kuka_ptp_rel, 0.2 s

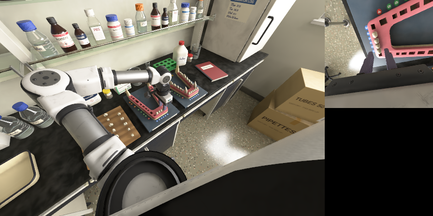R joints -36 107 98 120 79 74 -9, 625 -166 96, 0 0 -100, 95 30 0, 30. Torso joints 627. Base. Camera 240 -26 611, 57 -21 -79, -34 -94 0

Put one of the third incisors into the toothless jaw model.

PTP_REL {A1 -6.28, A2 0.55, A3 -0.64, A4 3.80, A5 0.27, A6 -0.51, A7 2.43}
